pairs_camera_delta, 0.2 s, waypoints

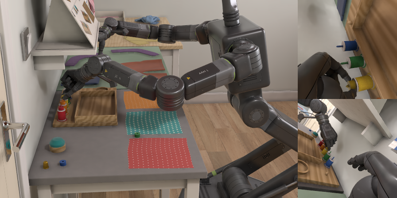R -257 -199 1999, -23 96 -18, -32 -25 -92, 96, tips 15 -12 123, 21 106 124, 4 106 125, -13 107 122, -28 104 102. L -333 -14 1697, -67 74 7, 30 36 -89, 7, tips 15 -31 124, 15 -62 125, 7 -44 67, -10 -42 59, -21 -40 54. Base. Camera 1478, 0 -93 -38

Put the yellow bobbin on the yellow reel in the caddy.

R: position x=+0 y=+0 z=+0 rotation rx=+0.1 ry=+0.0 rz=+0.0 thumb thumb_x=+0 thumb_y=+0 thumb_z=+0 | L: position x=+0 y=+1 z=+1 grip=+1 thumb thumb_x=+0 thumb_y=+1 thumb_z=+0 index index_x=+0 index_y=-1 index_z=+0 middle middle_x=+0 middle_y=+0 middle_z=+0 ring ring_x=+0 ring_y=+0 ring_z=+0 little little_x=+0 little_y=+0 little_z=+0 | base forward=+0 left=+0 turn_left=+0.0
